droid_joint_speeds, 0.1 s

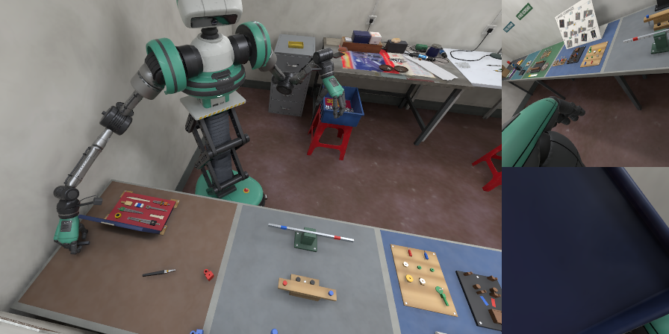R joints -19 47 36 56 66 -39 -32, 244 -756 782, -5 -9 -99, 88 -48 0, 14, tips 17 27 107, 17 68 109, 6 44 74, -10 40 66, -21 39 60. L joints 6 38 23 132 45 -102 11, 397 358 1086, 1 0 -100, -100 0 -1, 96, tips 15 12 123, 21 -106 124, 4 -106 125, -13 -107 122, -28 -104 102. Torso joints 343. Base. Camera 911 -432 1659, -54 39 -74, 57 82 2

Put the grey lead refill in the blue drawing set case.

[0.00, 0.00, 0.00, 0.00, 0.00, 0.00, 0.00, 0.89, 0.001, 0.033, -0.009, 0.003, -0.037, -0.002, 0.000, 0.000, 0.000, 0.000, 0.000, 0.000, 0.000, 0.000, 0.000, 0.00, 0.00, 0.00, 0.00, 0.00, 0.00, 0.00, 0.00, 0.000, 0.000, 0.000, 0.000, 0.000, 0.000, 0.000, 0.000, 0.000, 0.000, 0.000, 0.000, 0.000, 0.000, 0.000, 0.000, 0.000, 0.000, 0.00]
